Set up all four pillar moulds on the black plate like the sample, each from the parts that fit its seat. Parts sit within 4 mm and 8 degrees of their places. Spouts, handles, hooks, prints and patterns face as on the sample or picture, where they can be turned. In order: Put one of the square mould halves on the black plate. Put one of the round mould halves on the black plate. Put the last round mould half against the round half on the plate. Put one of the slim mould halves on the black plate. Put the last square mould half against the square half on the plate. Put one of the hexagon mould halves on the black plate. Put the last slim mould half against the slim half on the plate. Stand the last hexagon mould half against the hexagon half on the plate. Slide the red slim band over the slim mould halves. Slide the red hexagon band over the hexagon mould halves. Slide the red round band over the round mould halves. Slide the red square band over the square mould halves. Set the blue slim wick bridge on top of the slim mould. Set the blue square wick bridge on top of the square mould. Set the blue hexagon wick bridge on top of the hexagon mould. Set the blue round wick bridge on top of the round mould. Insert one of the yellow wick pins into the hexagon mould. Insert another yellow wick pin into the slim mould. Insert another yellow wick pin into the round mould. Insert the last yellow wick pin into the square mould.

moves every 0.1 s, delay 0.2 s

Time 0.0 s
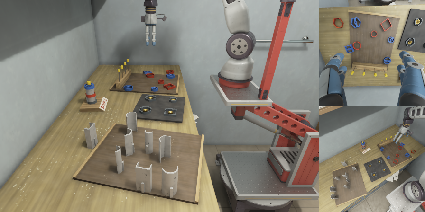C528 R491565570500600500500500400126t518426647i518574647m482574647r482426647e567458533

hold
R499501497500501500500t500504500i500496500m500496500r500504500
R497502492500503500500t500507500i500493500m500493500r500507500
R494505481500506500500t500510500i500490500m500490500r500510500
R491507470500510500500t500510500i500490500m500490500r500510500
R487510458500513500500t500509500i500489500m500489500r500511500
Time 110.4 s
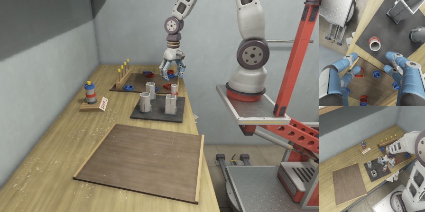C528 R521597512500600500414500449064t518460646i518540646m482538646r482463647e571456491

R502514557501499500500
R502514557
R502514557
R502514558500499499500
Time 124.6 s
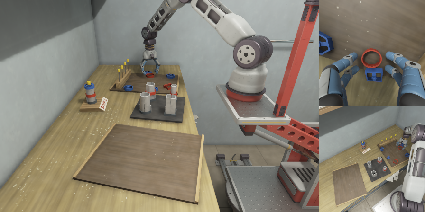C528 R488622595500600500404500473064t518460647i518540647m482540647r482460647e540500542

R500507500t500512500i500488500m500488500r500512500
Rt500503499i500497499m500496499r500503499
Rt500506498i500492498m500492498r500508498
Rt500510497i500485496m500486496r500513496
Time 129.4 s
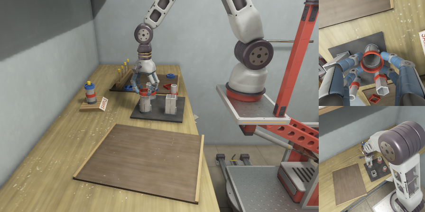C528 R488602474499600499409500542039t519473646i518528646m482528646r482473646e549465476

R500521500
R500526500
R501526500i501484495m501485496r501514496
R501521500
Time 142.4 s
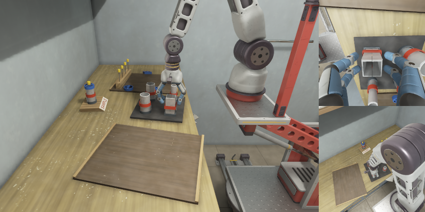C528 R517608468500600499401500515061t519461646i518538646m482538646r482462647e559460473

R491484535501501500500
R489496546501502500500
R486504553500502499500
R486505556500502500500
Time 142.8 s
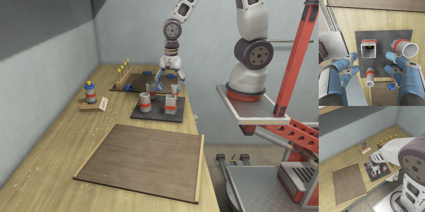C528 R515596476500600499401500516065t519460646i518540646m482540646r482460646e570456477

R485505557501502500500
R486505557501503500500
R485506555
R486507553501502500500
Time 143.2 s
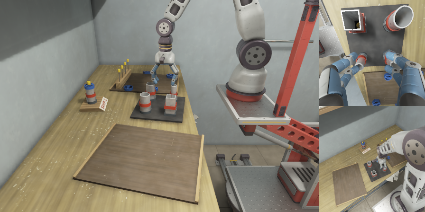C528 R510598498500600499402500519065t519460646i518540646m482540646r482460646e564458486

R487516549501502500500
R489526545
R489534543500502500500
R489535542
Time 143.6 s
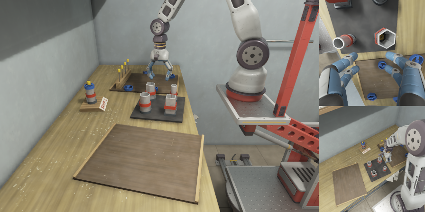C528 R504601519500600499402500522065t519460646i518540646m482540646r482460646e557463497

R490532538
R492526531501501501500
R495518522
R497511514501501500500
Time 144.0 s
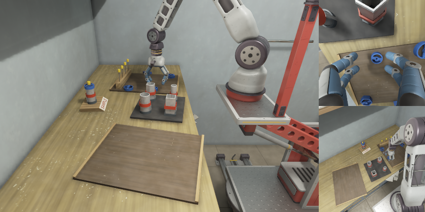C528 R500615536501600499403501524065t519460646i518540646m482540646r482460646e546474510

R498505507
hold
hold
hold
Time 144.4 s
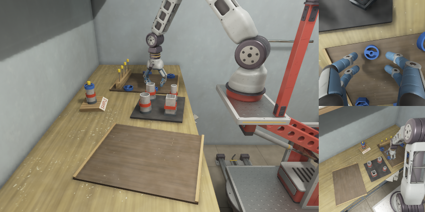C528 R498620543500600500403500525065t519460646i518540646m482540646r482460646e542478515

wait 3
R500504499t500504500i500496500m500497500r500504500
R501508499t500507500i500493500m500493500r500507500
R501511500t500510500i500490500m500490500r500510500
R501511500t500511500i500488500m500488500r500511500
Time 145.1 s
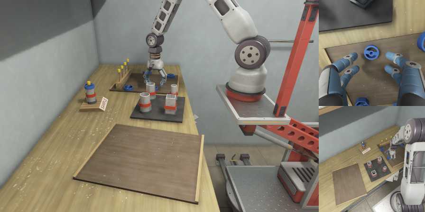C528 R498621543500600500403500525064t519460646i518540646m482540646r482460646e542478515

R500509500t500511500i500488500m500489500r500512500
R500507500t500511500i500489500m500489500r500512500
Rt500502500i500497500m500497500r500504500
Rt500505498i500492498m500493498r500507498
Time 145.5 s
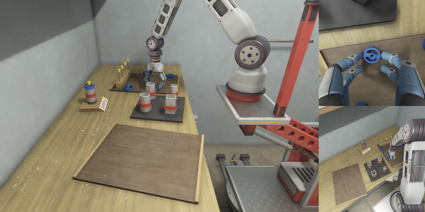C528 R499625542500600500403500525039t519473647i518528646m482528646r482472647e540481517

Rt500510496i500486495m500489496r500511495
Rt500511496i500485495m500488496r500512495
Rt500514496i500483495m500489497r500511496
hold
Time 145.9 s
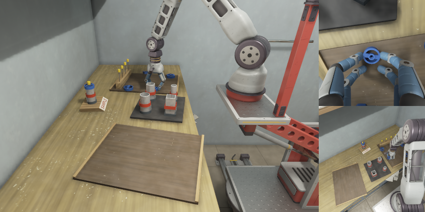C528 R498626543500600500403500525035t519475646i518525646m482519645r482481645e539481517

Rr500503500
R500497499i500482495m500499500
R501492498
R506484491500498500500
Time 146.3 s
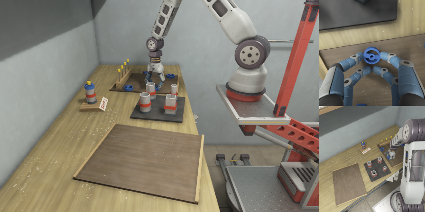C528 R498626543500600500403500525034t519476646i518525646m482509642r482491641e539481517

R513477481500495500500
R519471471500493500500
R523467465500491500500
R525465462500490500500
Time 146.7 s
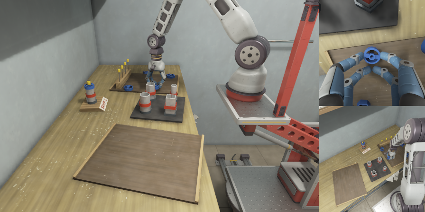C528 R501620539500600500402500522034t519476646i518526646m482509642r482491642e543476513

R525464461499490500500
R524467463499491500500
R523472465499492499500
R521481468500493499500
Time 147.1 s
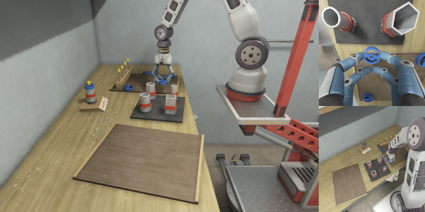C528 R510606524500600500400500509034t519476646i518526646m482509642r482491642e557464501

R520490470500493499500
R516497475500494500500
R511499482499495500500
R506500490
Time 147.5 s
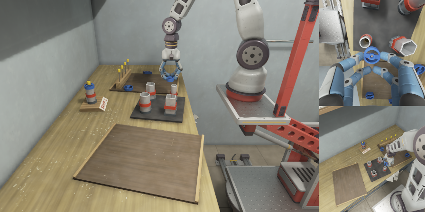C528 R519598511500600500400500499034t519476646i518526646m482509642r482491642e569457491

R503500496
hold
hold
hold
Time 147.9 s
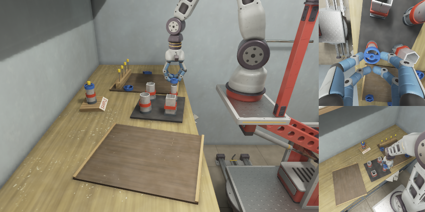C528 R523598506500600500400500494034t519476646i518526646m482509642r482491642e572456489

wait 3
R500504500
R500508500
R500510500
R500510500500500501500
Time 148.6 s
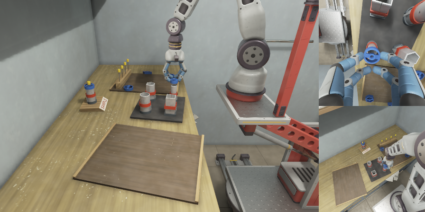C528 R523598506500600499400500494034t519476646i518526646m482509642r482491642e571456489

R500509500
R500509500
R500508500
R500507499
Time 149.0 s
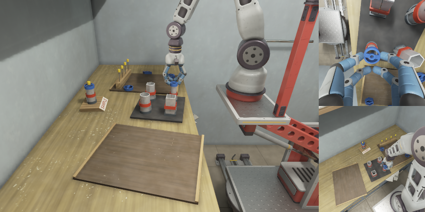C528 R523602506499600499400499494034t519476646i518526646m482509642r482491642e568457490

hold
hold
hold
Rt500506499i500490498
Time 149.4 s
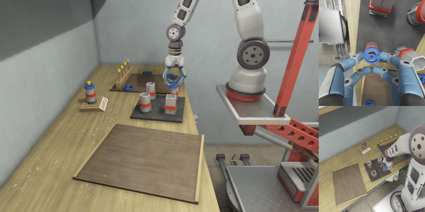C528 R522604506499600499400499494034t519476646i518526646m482509642r482491642e565458491

Rt500501500i500499500
R500499500t500499500i500501500m500501500r500499500
hold
R500498501t500499499i500501499m500502500r500498500
R500496501m500502500r500498500
R500491501t500495500i500505500m500506501r500494501
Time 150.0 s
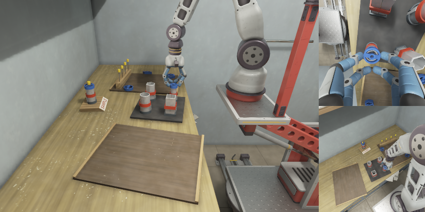C528 R523604506499600499400499494038t519474647i518528647m482509642r482491642e566458491

R499489502t500492500i500508500m500516503r500484503
R497490509500499500500t500489501i500511501m500522504r500478504
R493495519499499500500t500488500i500512500m500523503r500477503
R488501533498498500500t500488500i500512500m500520502r500480502
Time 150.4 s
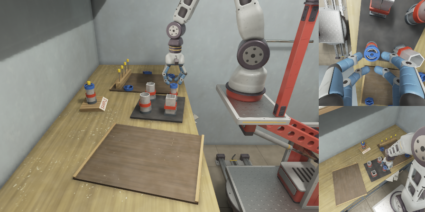C528 R522601506499600499400499494045t519470646i518531646m482515643r482485643e568457490

R484506543497497501500m500514501r500486501
R482509550497497501500t500496500i500504500
R481510552497497501500t499500500r500496500
R480510552497497501500t500501500i500499500r500498500
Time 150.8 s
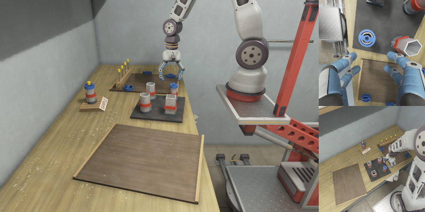C528 R518601518499600497400499491072t519456646i518544646m482540647r482460646e565459496

R481510552497496501500m500501500
R481510552497496501500
R481510553497497501500
R480509553497497501500
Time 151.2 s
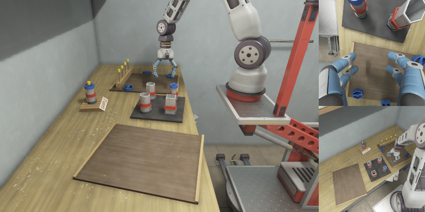C528 R510605538498600492401497487073t519456646i518545646m482543647r482457647e558466510

R480510552497497501500
R481510552497497501500
R481510552497497501500
R481509552497497501500
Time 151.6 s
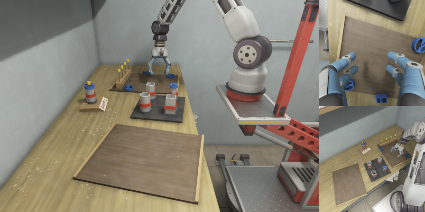C528 R502609560497599487402495482073t519456646i518545646m482544647r482456647e551477525

R481510552497497501500
R481510552497497501500
R480511552497496501500
R481511552497496501500
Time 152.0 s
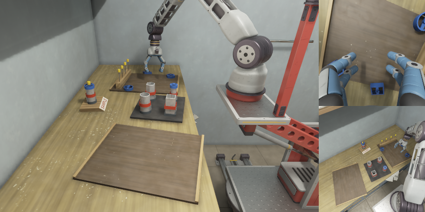C528 R495613580497598482403493478073t519456646i518545646m482544647r482456647e546491538

R482511550498497501500
R484512543498498501500
R487511534498498501500
R491508523
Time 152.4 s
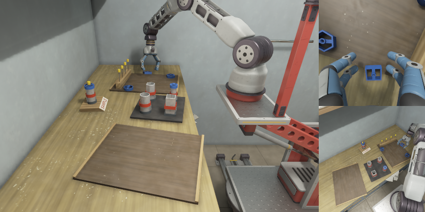C528 R487617601497597477404491474073t519456646i518545646m482544647r482456647e542511551

R494504515
R497502507
hold
hold
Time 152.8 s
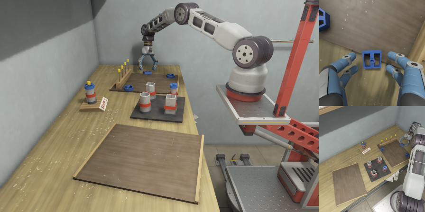C528 R483621611497597475404490472073t519456646i518545646m482544647r482456647e540527557

R499500500
hold
hold
hold
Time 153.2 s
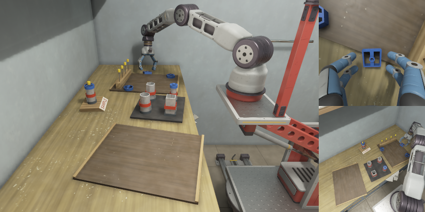C528 R483621612497597475404490472073t519456646i518545646m482544647r482456647e540528558

R500506499t500504500i500496500m500497500r500504500
R500512497t500507500i500493500m500493500r500507500
R500515496t500510500i500490500m500490500r500510500
R499511497t500511500i500489500m500488500r500511500
R500507498t500511500i500488500m500488500r500512500
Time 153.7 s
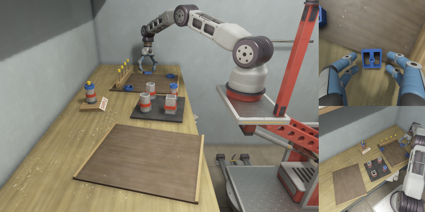C528 R483623612497597475404490472067t519459646i518542646m482542647r482459647e539529558

Rt500501500i500498500m500498500r500502500
R500500500t500504499i500493499m500493498r500507498
Rt500508498i500486497m500486497r500513497
Rt500512498i500483496m500482496r500517496
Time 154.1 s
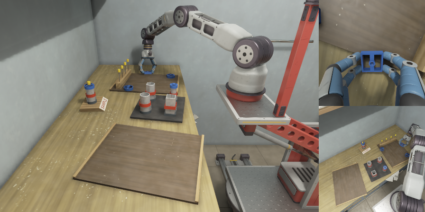C528 R483626611497597475404490472049t519468647i518533647m482533647r482468647e539530558

hold
Rm500484496
Rt500510497
hold
R500497500
R500491499
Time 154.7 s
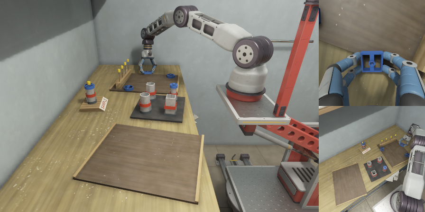C528 R483626611497597475404490472047t519469647i518532646m482531646r482469646e539530558

R502484492500498500500
R505480479501495500500
R508478467502492500500
R510479458502490500500
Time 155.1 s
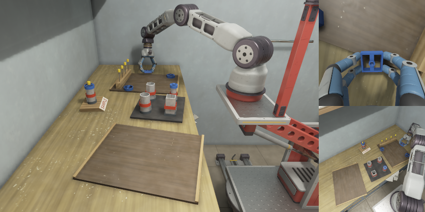C528 R483623610497597475405490472047t519469646i518532646m482531646r482469646e539527557

R511482452502489500500
R513485447502488500500
R514487443503487500500
R514489442503487500500
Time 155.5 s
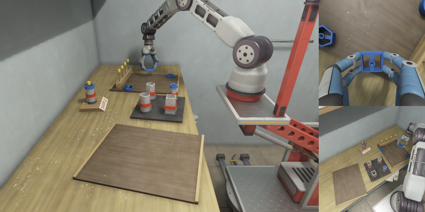C528 R487615594500597478409490460047t519469646i518532646m482531646r482469646e541506547

R514489442503487500500
R514489443502487500500
R514488442502487500500
R513488442502487500500
